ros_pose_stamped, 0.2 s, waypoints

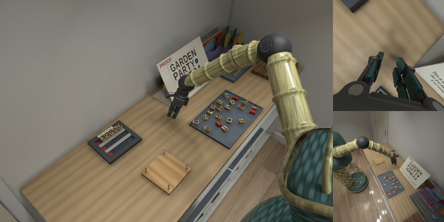R 842 -425 89, 25 15 -96, 54 -84 0, 35. Base. Camera 124 343 1149, 50 -50 -71, -70 -71 1
pose: {position: {x: 0.8422, y: -0.4247, z: 0.0886}, orientation: {x: -0.949, y: -0.278, z: -0.141, w: 0.039}}
gripper: {position: 0.0352}
base: {forward: 0.0000, left: 0.0000, turn_left: 0.000}

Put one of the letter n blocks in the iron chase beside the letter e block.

pose: {position: {x: 0.8155, y: -0.4878, z: 0.0891}, orientation: {x: -0.968, y: -0.200, z: -0.149, w: 0.020}}
